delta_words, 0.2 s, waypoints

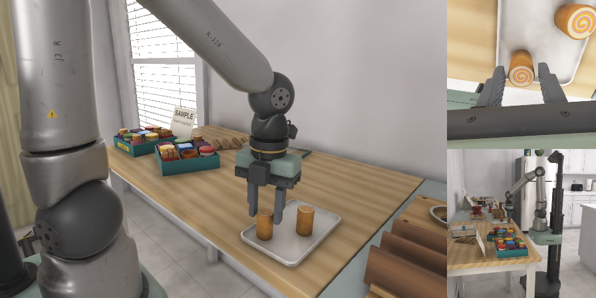R 78 282 457, 0 100 0, 84 0 -54, 40. Base. Camera 339, 0 31 95, 100 1 0

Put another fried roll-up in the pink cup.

R right 0 tipaway 0 close 1 B500500500
